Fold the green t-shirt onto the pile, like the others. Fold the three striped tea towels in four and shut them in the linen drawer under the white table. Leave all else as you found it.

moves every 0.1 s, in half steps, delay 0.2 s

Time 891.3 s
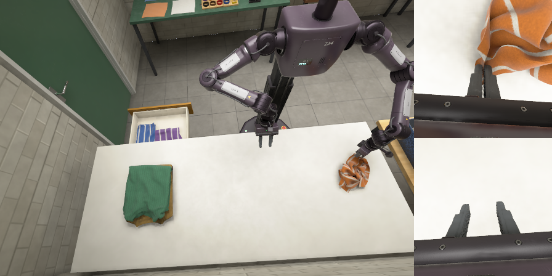C564 R561748353502587450400500496040e491687421 L707797354501600494418497443002e727697422

L485426481484510498500
R504504504499496499500 L485432478483516494500
R507508507497494500500 L482442478480520491500
R508510509494492500500 L479444478479522490500
R510510510496492498503 L481442480479522487500
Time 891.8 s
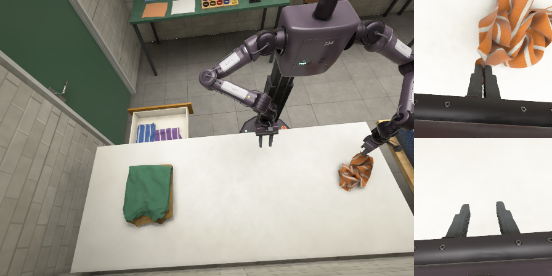C564 R561749353503587450400500494040e491687421 L703777348502598478411492455002e734689427

R508508509496492498500 L482440478479522487500
R510508507496492498500 L479442478480522488500
R508508509494494500500 L479442478479522490500
R508510509494494500500 L479442478478522488500
R510508510496492498500 L481442480479522487500
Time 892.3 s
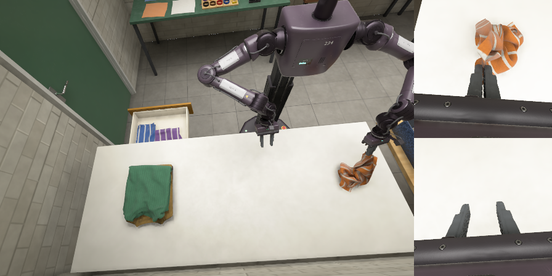C564 R563751355507585447401500487040e489685425 L698763342507592461404496474002e737684430

R510508510496492498500 L479442478480522488500
R508510509496492498500 L479442478479522490500
R510510507497492500500 L478440480478524488500e507476507
R508510509497492500503 L478440480479522487500
R508508509496492498500 L478440480479522487500
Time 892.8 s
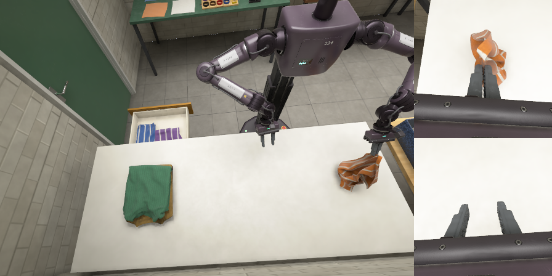C564 R566755357512582444402500479043e487684429 L692745335506580440400505497002e739679433

R511506509496492498500 L475444485481520483500
R513506510496492498504 L475444491484516477500
R514506509496492498500 L473446492485516476500
R513508510496492498500 L472446491484516474500
R513508510496492498500 L470444492484516474500
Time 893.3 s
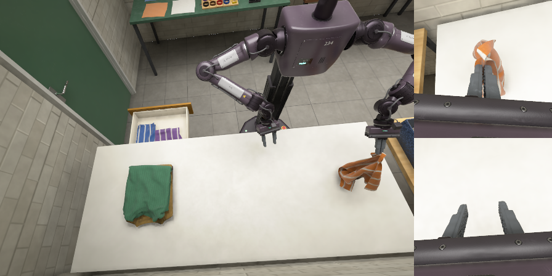C564 R570757359517580443404500472047e486683431 L685729330506567426404523513002e740675433

R513506510496492498500 L472444494484516474500
R514506512496492498503 L473444492482514476500
R514506512496492498500 L472444494482514476500
R514506512496492498500 L472444494484516474500
R514506509496492498500 L470444492484516474500
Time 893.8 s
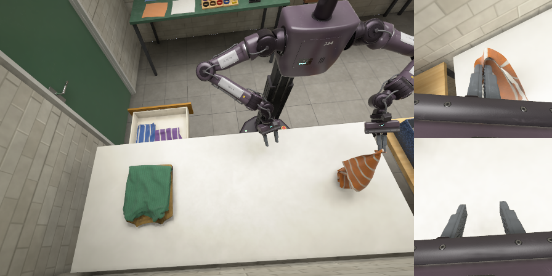C564 R573759361522578441406500465050e486684432 L678716328509554416414546521002e739676430

R513506510496492498500 L470444492484516474500
R513506510496492498500 L469444494484516474500
R514506512496490498503 L470444495485516476500
R517506512496490498500 L469444497485514476500e499490484
R518506513496490496500 L465448498485512473500
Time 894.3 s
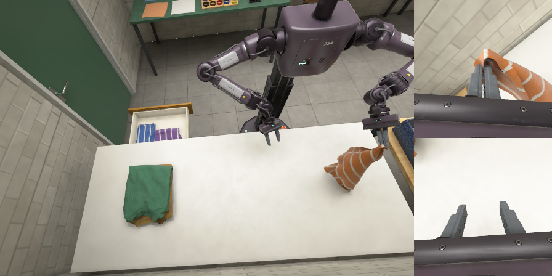C564 R577761363528575440410500457050e487685433 L669699325506537407434571524002e739676428

R521508516496490496505 L462454498487508469500
R524508516494488497500 L460458499487506469500
R524506516494488497500 L459458501488506470500
R522506517494490497500 L459458501489506469500
R524508519494488497503 L460458502488506467500
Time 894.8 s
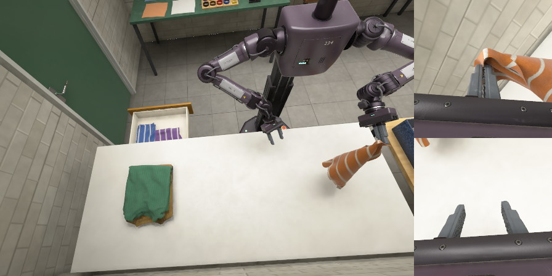C564 R583763367536572441415500448055e488687434 L659687324506524403458589519002e736673420

R524506516494488497500 L462458501488506467500
R525506518496488496500 L462460501489506469500
R525508518497488497500 L460462502489506469500
R522506515496490498500 L463462502489506471500
R514502512 L477476502493504481500
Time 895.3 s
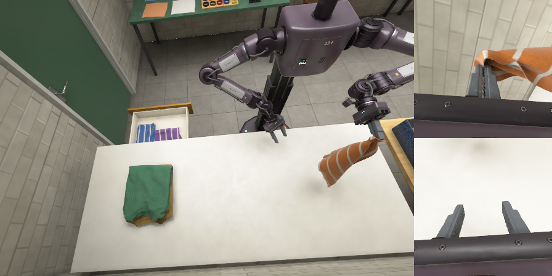C564 R590766371545568442421500438058e489691435 L648676323505512401488599511002e731659407

R504500507499498499503
hold
L503498503
hold
hold
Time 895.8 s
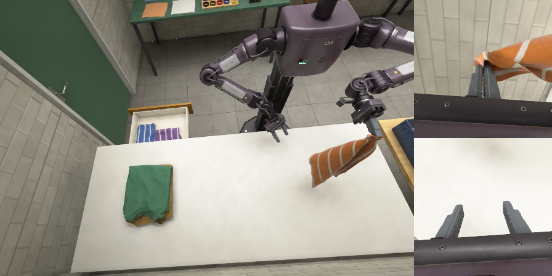C564 R592766373548567443424500435061e490692435 L643672323504507400499600507002e727653402

hold
hold
hold
R503498500
hold
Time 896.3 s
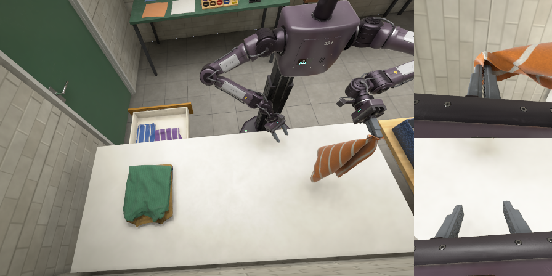C564 R592766373548567443424500435061e490692435 L643672323504507400499600507002e727653402

hold
hold
hold
B500495500
B501486500
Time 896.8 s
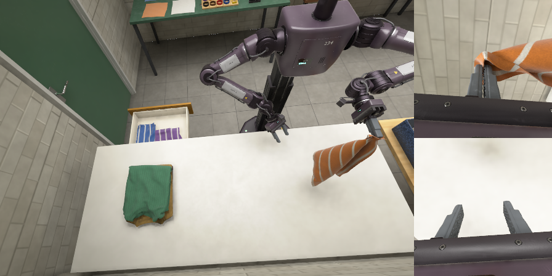C564 R592766372548567443424500435061e490693435 L644672323504507400499600507002e727653402

R497500503 B502477500
B502470500
B502463500
B502456500
B502451500
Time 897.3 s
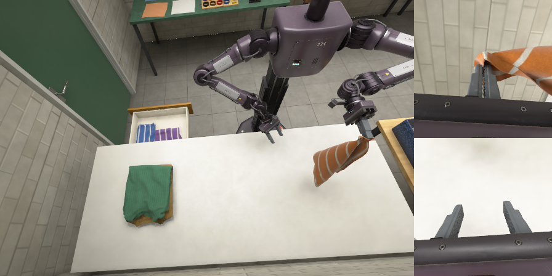C564 R582766371548567443424500435061e481693434 L633672322504507400499600507002e718653401

B503447500
B503443500
B503441500
B503440500
B503440500
